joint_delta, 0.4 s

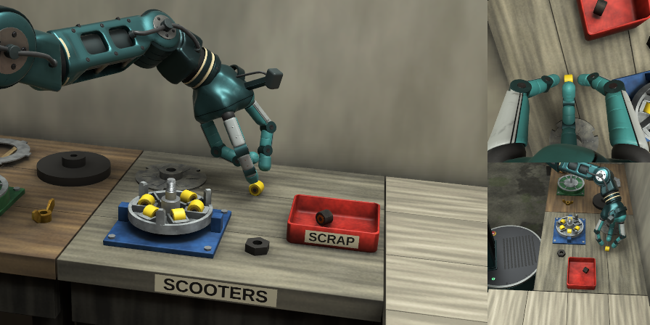R joints 44 49 41 -39 -44 -156, 474 -522 38, -16 -39 -91, -54 80 -25, 27, tips 0 -26 152, 22 13 153, 12 -7 130. Torso joints 643. Base. Camera -639 -407 489, 93 -9 -37, -8 -100 5

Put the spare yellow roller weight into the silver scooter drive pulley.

R495491506505515443500t500500500i500500500m500500500 B500500500
